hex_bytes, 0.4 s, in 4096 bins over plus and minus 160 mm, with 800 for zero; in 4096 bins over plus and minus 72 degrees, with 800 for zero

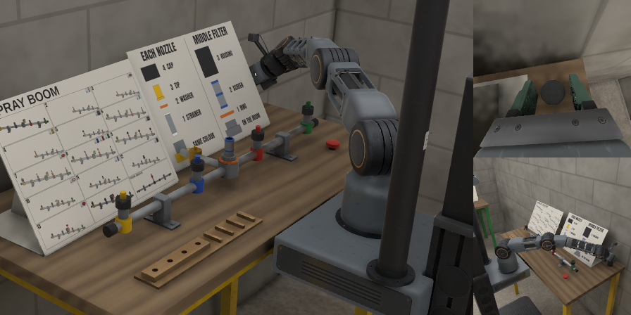R 63 727 2157, -61 65 45, 59 0 81, 57. Base. Camera 798, 2 41 91, 100 -5 0

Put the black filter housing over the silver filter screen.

76080188B800800800655800800800
